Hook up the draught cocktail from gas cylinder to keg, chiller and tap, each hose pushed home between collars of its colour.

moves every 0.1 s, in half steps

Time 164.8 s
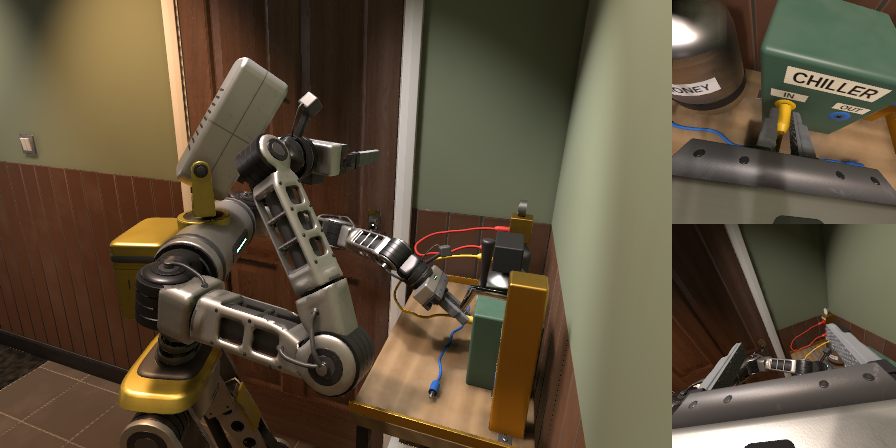C519 R507534451556507583583504444110e503592377 L578633473574560472463503407017e503611551

L531494490515500486500
L529494489521500484500
L527494488522502485500
L520494492515502488500
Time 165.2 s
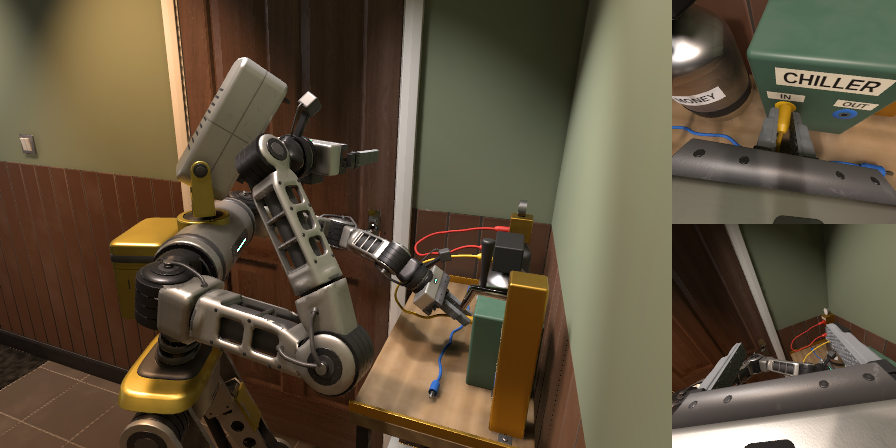C519 R507534451556507583583504444110e503592377 L578634473578560481463519409017e505610548

L512496496505502493500
L502496501501500498500
L492496504
L490498503500500500500
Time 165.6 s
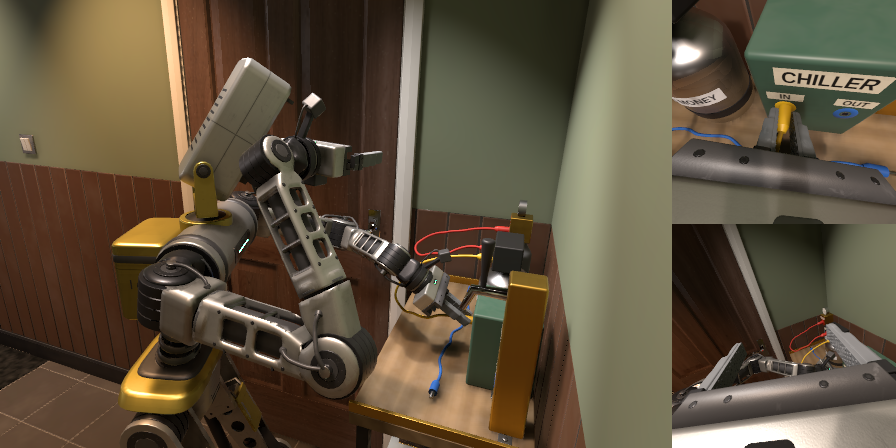C519 R509535450556507583583504444110e504592377 L578634473578559482463521409017e505610548

hold
L492498504
hold
L497498501500500500500
hold
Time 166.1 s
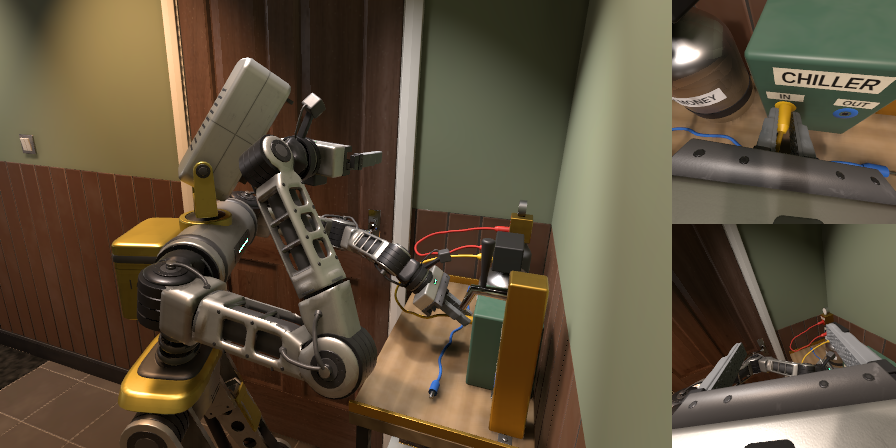C519 R508535451556507583583504444110e504592377 L578634473578559482463520409017e505610548

hold
R499500502
L500500500
hold
